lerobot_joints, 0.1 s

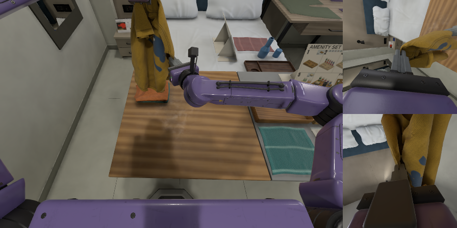R joints 93 38 80 117 -13 66 76, 599 -6 389, 91 37 -17, -38 93 0, 3. L joints 131 28 82 91 54 86 -53, 611 64 601, 82 -6 -58, -57 5 -82, 3. Torso joints 833. Base. Head 0 57. Camera 120 0 755, 54 0 -84, 0 -100 0
{"right_j1.pos": 93.2, "right_j2.pos": 38.1, "right_j3.pos": 79.7, "right_j4.pos": 117.1, "right_j5.pos": -13.1, "right_j6.pos": 65.5, "right_j7.pos": 75.9, "right_grip.pos": 3, "left_j1.pos": 130.7, "left_j2.pos": 28.5, "left_j3.pos": 82.0, "left_j4.pos": 91.2, "left_j5.pos": 53.6, "left_j6.pos": 86.1, "left_j7.pos": -52.9, "left_grip.pos": 3, "t1.pos": 832.6, "forward.pos": 0.0, "left.pos": 0.0, "turn_left.pos": 0.0, "pan.pos": -0.1, "tilt.pos": 57.3}

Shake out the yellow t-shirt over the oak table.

{"right_j1.pos": 93.5, "right_j2.pos": 38.6, "right_j3.pos": 79.6, "right_j4.pos": 117.4, "right_j5.pos": -12.4, "right_j6.pos": 64.7, "right_j7.pos": 75.4, "right_grip.pos": 3, "left_j1.pos": 130.8, "left_j2.pos": 28.6, "left_j3.pos": 82.0, "left_j4.pos": 91.5, "left_j5.pos": 53.5, "left_j6.pos": 86.1, "left_j7.pos": -52.8, "left_grip.pos": 3, "t1.pos": 832.6, "forward.pos": 0.0, "left.pos": 0.0, "turn_left.pos": 0.0, "pan.pos": -0.1, "tilt.pos": 57.2}
